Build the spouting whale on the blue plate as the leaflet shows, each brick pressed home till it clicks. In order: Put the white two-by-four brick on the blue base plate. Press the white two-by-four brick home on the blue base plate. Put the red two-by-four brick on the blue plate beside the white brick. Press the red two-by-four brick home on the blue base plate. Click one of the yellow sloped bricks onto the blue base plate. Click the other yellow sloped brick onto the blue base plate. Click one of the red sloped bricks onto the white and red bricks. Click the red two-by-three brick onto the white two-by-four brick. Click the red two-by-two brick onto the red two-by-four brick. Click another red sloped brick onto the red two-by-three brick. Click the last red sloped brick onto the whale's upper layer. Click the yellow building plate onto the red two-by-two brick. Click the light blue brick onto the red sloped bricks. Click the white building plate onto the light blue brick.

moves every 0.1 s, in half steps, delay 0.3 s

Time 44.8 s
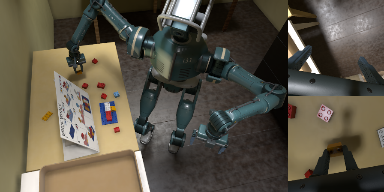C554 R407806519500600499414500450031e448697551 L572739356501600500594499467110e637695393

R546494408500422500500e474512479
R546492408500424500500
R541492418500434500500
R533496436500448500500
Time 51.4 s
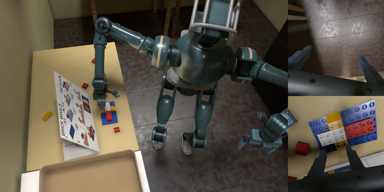C554 R449812465499600501499501400046e458703512 L623739353501600500599499484110e682694401

R499506564500532500500
R498504532500516500500
hold
hold
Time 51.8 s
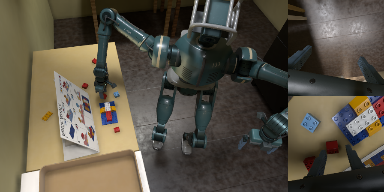C554 R449813481500600500469500405046e464696519 L623739353501600500599499484110e682694401

hold
R501518496499502498500
R500536494499504498500
R500542494
R499536496500500500460
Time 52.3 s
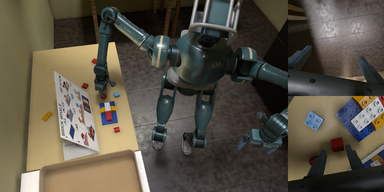C554 R448813482500600500468500405046e463697519 L623739353501600500599499484110e682694401

R500522500500500500460
R500508500500500500460
R500500500500500500465
hold
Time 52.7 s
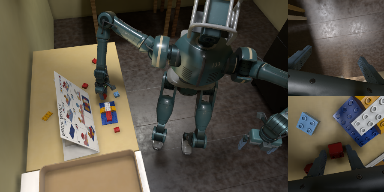C554 R448822481501600500467500406035e459701514 L623739353501600500599499484110e682694401

hold
R500496500
R502472495500506500500
R505446483500518500500
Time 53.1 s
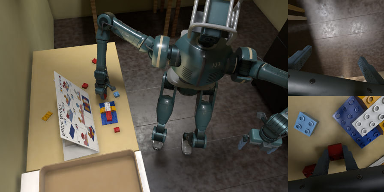C554 R448822481501600500467501406031e459701514 L623739353501600500599499484110e682694401

R513446457500544500500
R521462431500566500500e499506504
R524474417498578501500e489522493
R526476417498580501500e483528482
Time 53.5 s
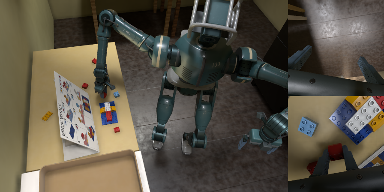C554 R450813475501600500447501415031e462697517 L624739353501600500599499484110e682694401

R527478419498582501500e479530476
R524484422498578501500e476532472
R518508441500560500500e474534469
R512530462500538500500
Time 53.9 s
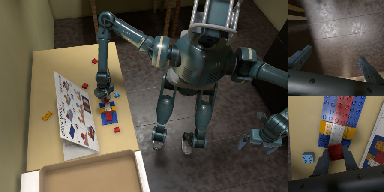C554 R455808460501600500412500452031e459703514 L623739353501600500599499484110e682695401

R505526483500518500500
R501510496
hold
hold
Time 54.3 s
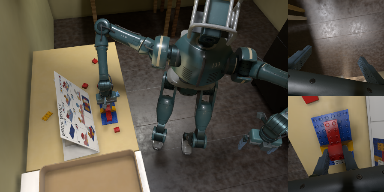C554 R458812451500600500402501481031e454709508 L623739353501600500599499484110e682694401

R502508499504498501500
R502516499508498499500
R500516500
R500512500
R501506502
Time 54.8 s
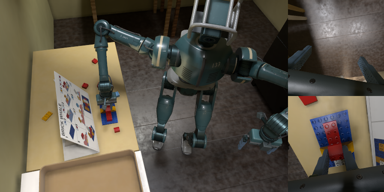C554 R458813451501600503402501480031e453710506 L623739353501600500599499484110e682694401

hold
R498500501
R497500499
R499500496
